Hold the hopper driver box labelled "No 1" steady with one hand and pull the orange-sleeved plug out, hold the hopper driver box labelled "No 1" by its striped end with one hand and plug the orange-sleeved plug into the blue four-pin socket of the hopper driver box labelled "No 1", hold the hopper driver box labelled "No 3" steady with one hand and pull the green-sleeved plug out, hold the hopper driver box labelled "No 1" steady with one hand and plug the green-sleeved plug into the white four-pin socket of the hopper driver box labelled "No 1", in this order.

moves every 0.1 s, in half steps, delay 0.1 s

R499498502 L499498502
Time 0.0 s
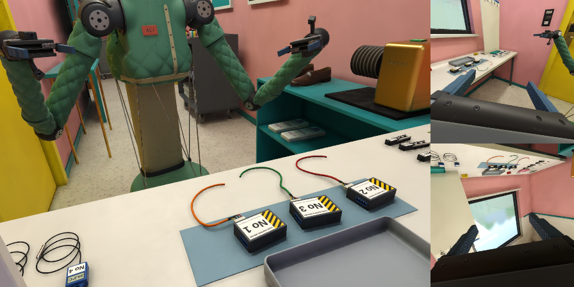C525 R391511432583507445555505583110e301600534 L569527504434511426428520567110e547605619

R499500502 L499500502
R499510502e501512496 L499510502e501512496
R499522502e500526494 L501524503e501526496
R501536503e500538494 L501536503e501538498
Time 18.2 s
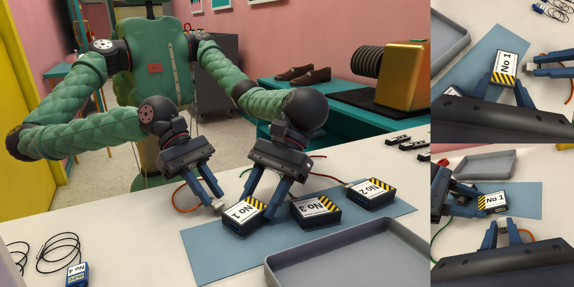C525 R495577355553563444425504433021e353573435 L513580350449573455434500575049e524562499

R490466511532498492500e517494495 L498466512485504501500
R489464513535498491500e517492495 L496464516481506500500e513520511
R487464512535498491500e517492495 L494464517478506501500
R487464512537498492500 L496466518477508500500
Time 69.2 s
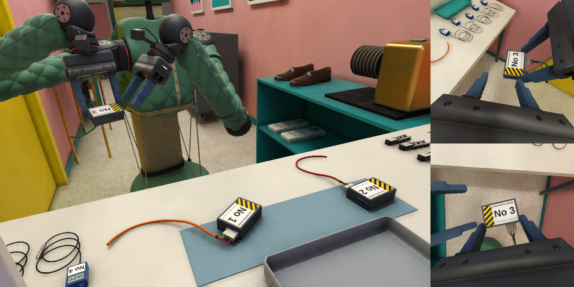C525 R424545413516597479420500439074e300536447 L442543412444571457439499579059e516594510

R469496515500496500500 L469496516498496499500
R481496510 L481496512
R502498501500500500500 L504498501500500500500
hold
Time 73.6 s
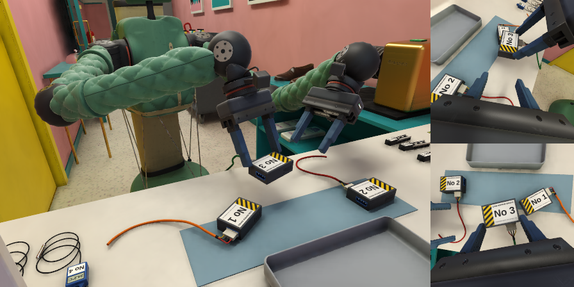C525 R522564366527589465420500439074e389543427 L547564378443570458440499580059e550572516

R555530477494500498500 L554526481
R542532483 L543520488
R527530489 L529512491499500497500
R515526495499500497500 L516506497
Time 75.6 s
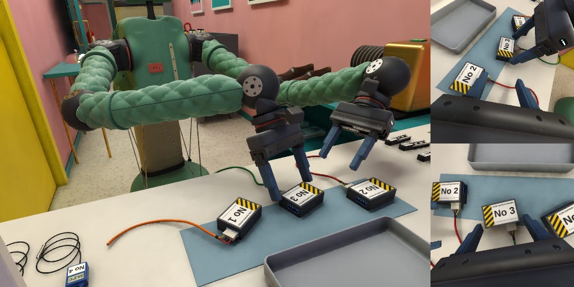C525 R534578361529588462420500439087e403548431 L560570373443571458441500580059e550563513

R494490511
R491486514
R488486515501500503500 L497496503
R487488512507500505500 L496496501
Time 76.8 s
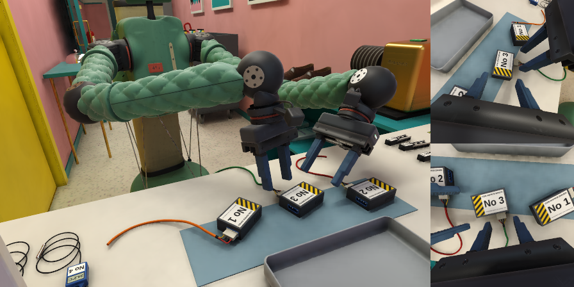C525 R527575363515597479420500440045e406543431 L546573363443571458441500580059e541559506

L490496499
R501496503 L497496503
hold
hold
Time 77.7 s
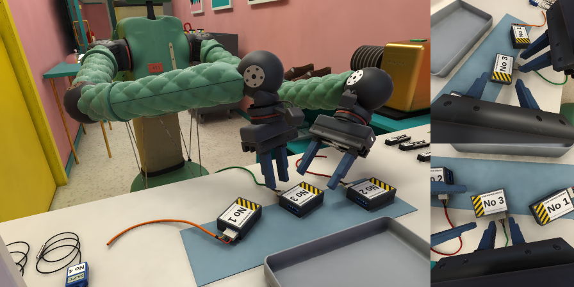C525 R527575363515597479420500440028e406543431 L545574362443571458441500580059e539558505

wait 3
R501500503 L499502504
R502506501 L495508502500498500500
R503514499 L491518501
R503518497 L490524499
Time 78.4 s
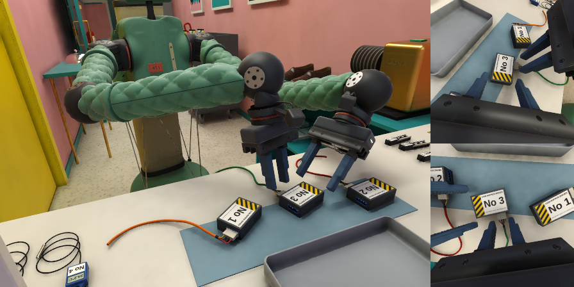C525 R527576363515597479420500440028e407543431 L544575362443571458440500580059e539559505

R505518498 L490522499500498500500e487480489
R504516499499500497500 L491518501
R502508501 L497508503
R499502502500500500500
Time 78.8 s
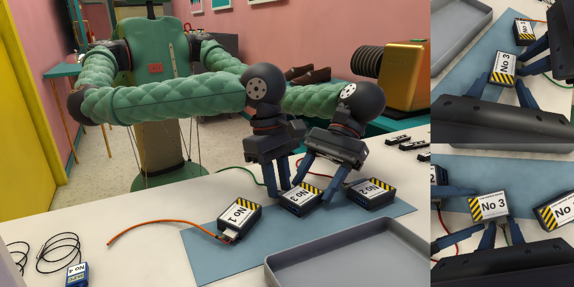C525 R528581362516596479420500440028e407545431 L542581361444571457439500579059e539561505

hold
hold
R501496503 L499496504497500501460
L499496504497500501460
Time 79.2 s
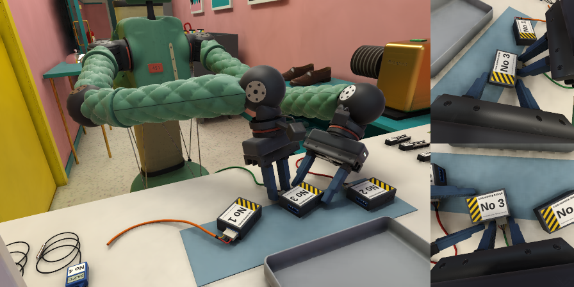C525 R528581362516597479420500440028e407545431 L542581360444571457439500579059e539561505

L501496504500500500460
L500496506500500500490
R499496502 L500496506500500500490
L501496504500500500490
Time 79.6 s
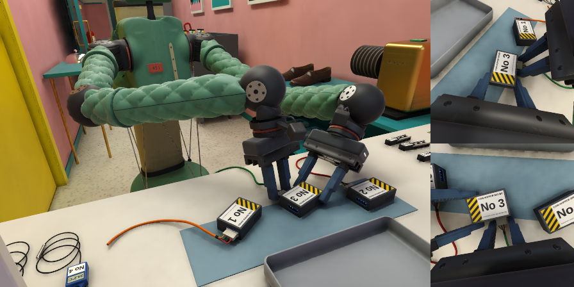C525 R528581362516597479420500440028e407545431 L542581360444571457439500579049e539561505

R499496502500500500472
hold
hold
hold
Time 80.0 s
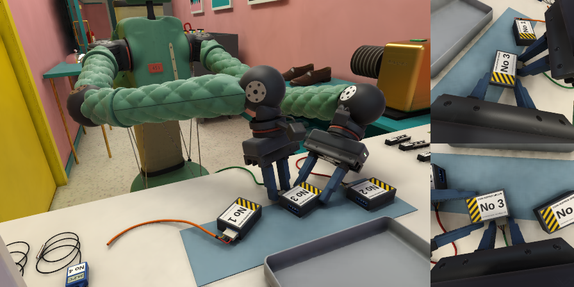C525 R528581362516597479420500440021e407545431 L542581360444570457439500580049e538561505

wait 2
R497496508 L501496503500496500500
R494496511 L504496501498494499500
R489496517 L504496499
R485496524
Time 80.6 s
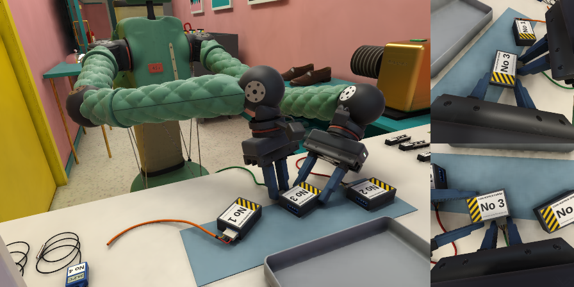C525 R528581362516596479420500440021e406546431 L542581360443570457439500580049e539561505

R482496527 L504496499499494497500
R484496528 L502496505500498500510
R489494519
R491492514 L497496508
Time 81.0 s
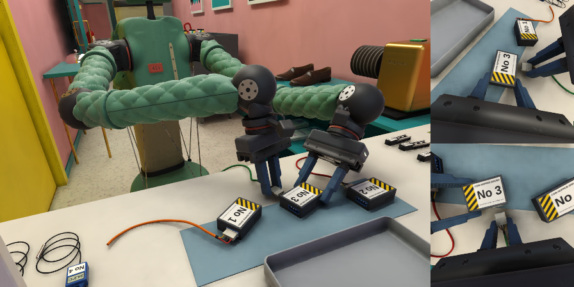C525 R524581366516596479420500440021e401547430 L542581360444571456439500579049e539561505

R495488509
R498484506
R501482504
R501480503
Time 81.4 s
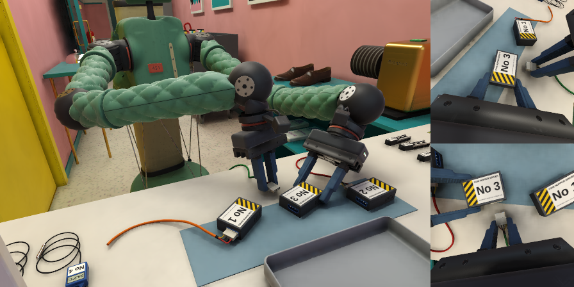C525 R523580368516597479420500440021e399547430 L542581360444570457439500579059e539562506

R501480503
R501480503 L502492507
R497484501 L506480508
R494486500 L509466512
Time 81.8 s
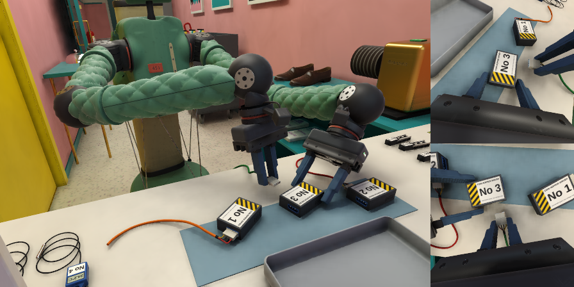C525 R523576368516597479420500440021e400545429 L542581361444571457439500579059e539562506

R480490495500498500500e506512502 L506456513
R465494490500496500500 L497454508500498500500
R450500480500496500500 L477466500501492498500
R439500474500494500500 L454482492501488498500
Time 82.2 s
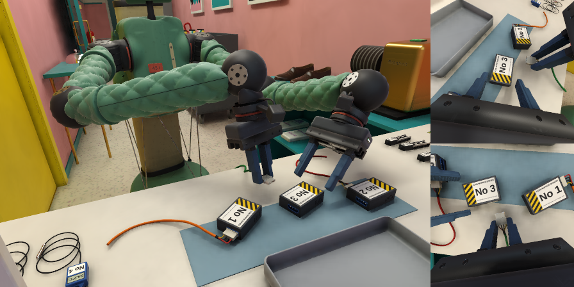C525 R519575366516597479421500439021e396545429 L543573362444571456438500579059e540560506

R430500471500494500500 L436494483501486498500
R431498473500494500500 L425496479500482500500
R437498475500494500500 L422496481501480498500
R444498478 L422498481503480499500
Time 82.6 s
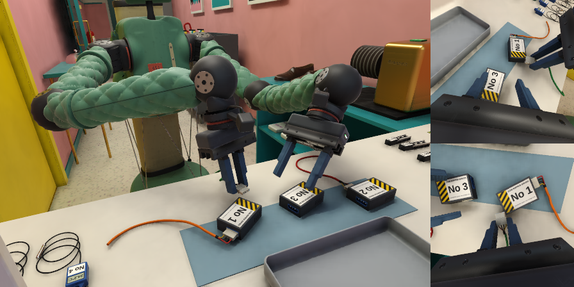C525 R505576360517596480424500435021e384546427 L530571358450572451430500571059e536566506

R457498483500498500500 L428500483501484498500
R472498490500498500500 L441508487500486500500e469506487
R486498497499498502500 L458510491500490500500
R496496501 L476506496500494500500
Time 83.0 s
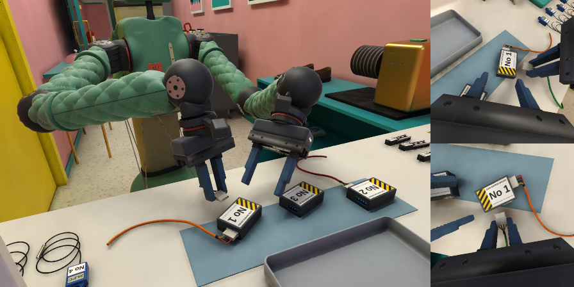C525 R495576356518596481425501434021e376546427 L515573354458573446421500562059e530571504

L487500500
L497498503
hold
R499496502
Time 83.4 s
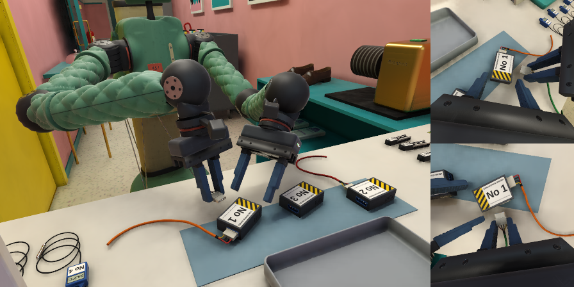C525 R494576356517597481426500433021e376546427 L511574353459573445420500560059e528572504

L501496503
hold
hold
L499500502
L496508499
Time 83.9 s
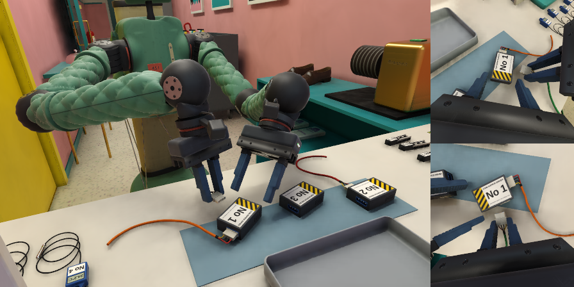C525 R494576355517597481426500433021e376546427 L511574353459573445420500560059e528572504

L494520494
L493526491500498500500
L493522491
L495514496
